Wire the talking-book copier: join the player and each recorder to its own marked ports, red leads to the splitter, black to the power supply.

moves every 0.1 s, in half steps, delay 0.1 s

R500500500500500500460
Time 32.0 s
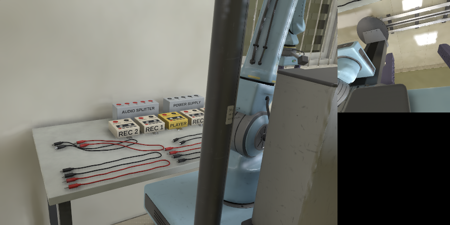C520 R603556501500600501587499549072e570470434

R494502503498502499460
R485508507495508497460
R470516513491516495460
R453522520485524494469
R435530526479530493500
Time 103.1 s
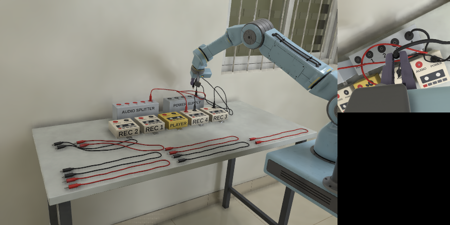C520 R533590620484582556596500527010e583518529

R492540514508498502500
R499528506
R502514501
hold
hold
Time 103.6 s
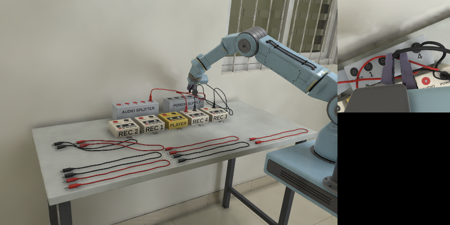C520 R531598625481577561595500530010e580525530

hold
R502508505
R501512510
R500512509
R501508503
R500504496
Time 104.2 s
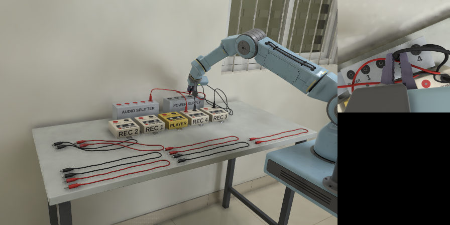C520 R531600626481577561596500530010e580527532

R500502491499500502500
R500498491
hold
R500500500
hold
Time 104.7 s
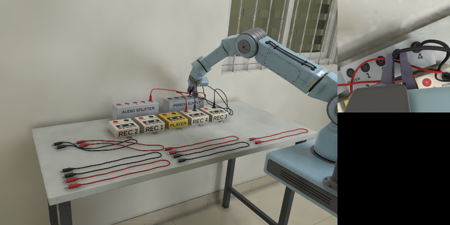C520 R531601625481577561595501530010e580526531

hold
R500502500501500498500
R498506499502500496500
R497510501
R499510502
R502510501
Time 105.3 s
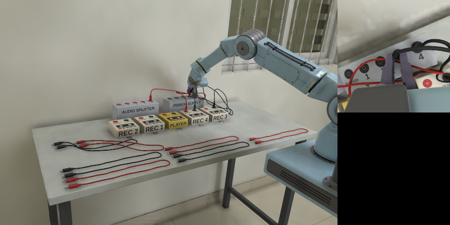C520 R531602625482577562595499530010e579527531

R501512498
R500516500
R500518500
R500520500
R500522500
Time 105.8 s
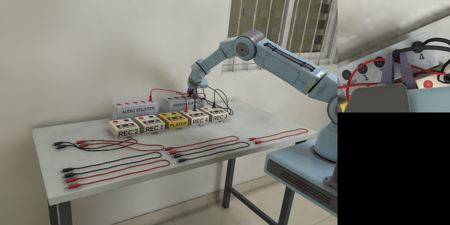C520 R531603625482576562595499530010e579528531

R500522500
R500524500498500499500
R500530500
R500534500
R499504502500500500500
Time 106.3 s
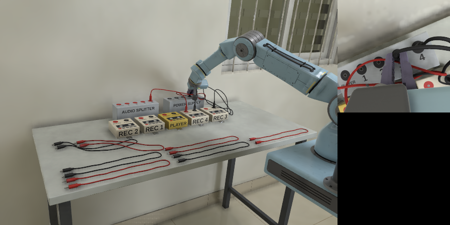C520 R531604625481575563595499530010e578529530

R499504502496500498500
hold
hold
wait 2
R500500500
hold
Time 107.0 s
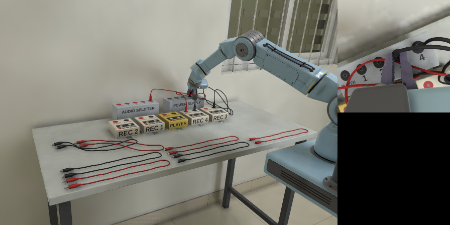C520 R531604625482576563595498530010e578528530

hold
hold
hold
R500500500500500500510
hold
hold
